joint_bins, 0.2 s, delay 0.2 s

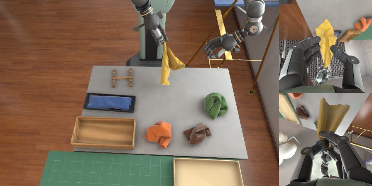R joints 128 20 -98 85 -62 29 -21, 599 51 1141, 27 47 -84, -93 -10 -36, 0, tips 0 1 143, 23 -7 143, 0 14 150, -23 -8 143. L joints 122 57 -114 75 -70 58 -61, 596 304 1045, 8 -74 -67, 99 0 12, 25, tips 0 22 145, 23 -21 146, 0 -21 147, -23 -21 147. Torso joints 607. Base. Camera 1381 -3 1870, -54 -5 -84, -4 100 -4

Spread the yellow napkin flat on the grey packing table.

137 109 120 115 126 134 122 0 128 128 128 128 128 128 128 128 128 128 128 128 117 130 128 130 133 127 130 79 128 128 128 128 128 128 128 128 128 128 128 128 128 128 128 128
